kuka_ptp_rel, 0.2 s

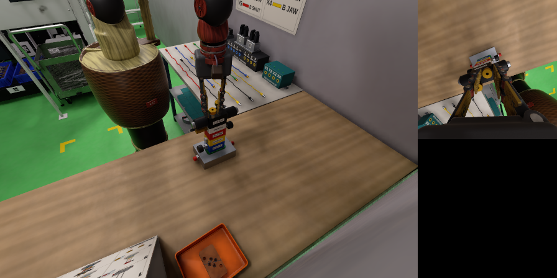R joints -2 13 33 89 0 45 -142, 602 22 270, 1 0 -100, -58 -81 0, 31. Torso joints 330. Base. Camera 937 -314 650, -48 46 -74, 69 72 0

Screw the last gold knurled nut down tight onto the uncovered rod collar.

PTP_REL {A1 0.03, A2 -0.03, A3 -0.04, A4 0.03, A5 0.08, A6 0.10, A7 -17.29}
GRIP(14.3)
